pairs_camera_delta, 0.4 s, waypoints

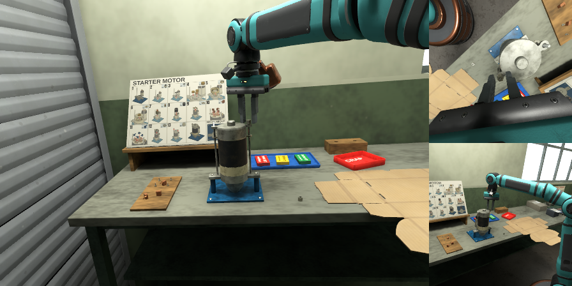R 99 -70 739, 7 96 28, -87 -8 49, 24. Camera 385, -8 -96 -28

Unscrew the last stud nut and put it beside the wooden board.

position x=+0 y=+1 z=+0 rotation rx=+4.0 ry=+54.1 rz=+15.4
